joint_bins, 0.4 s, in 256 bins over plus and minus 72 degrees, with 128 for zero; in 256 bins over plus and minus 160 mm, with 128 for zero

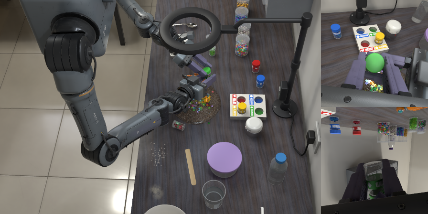R joints 4 20 -60 87 5 3 5, 394 103 121, 59 78 -22, -81 56 -17, 28. L joints -20 34 -40 119 17 -29 -165, 379 105 159, 77 -35 -53, -41 -91 0, 31. Torso joints 527. Base. Camera 421 -1015 1498, -12 57 -81, 99 10 -8

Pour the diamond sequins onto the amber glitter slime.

128 128 128 128 128 128 128 0 133 127 129 130 121 111 132 0 128 128 128 128
